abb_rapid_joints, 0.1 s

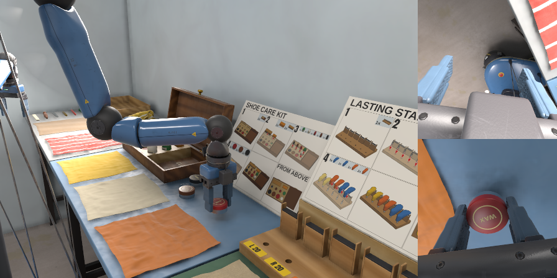R joints 86 11 85 0 -96 49, 105 -637 48, -1 0 -100, 71 -71 -1, 52. L joints 16 19 96 0 -114 -16, 519 339 167, 0 0 -100, 0 -100 0, 94. Torso joints 722. Base. Camera -808 -805 548, 93 20 -31, 21 -98 0
T_ROB_R: MoveAbsJ [86.5,10.6,85.1,-0.3,-95.9,48.5], vmax, fine, tool0;
T_ROB_R: g_MoveTo 52.1;
T_ROB_L: MoveAbsJ [15.7,18.6,95.5,0.0,-114.1,-15.7], vmax, fine, tool0;
T_ROB_L: g_MoveTo 94.0;
Set_torso [722.3];
Set_base [0.0,0.0,0.0];

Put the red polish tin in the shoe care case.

T_ROB_R: MoveAbsJ [85.0,9.3,87.2,-0.2,-96.7,50.0], vmax, fine, tool0;
T_ROB_R: g_MoveTo 47.2;
Set_base [-0.1,-0.1,0.0];
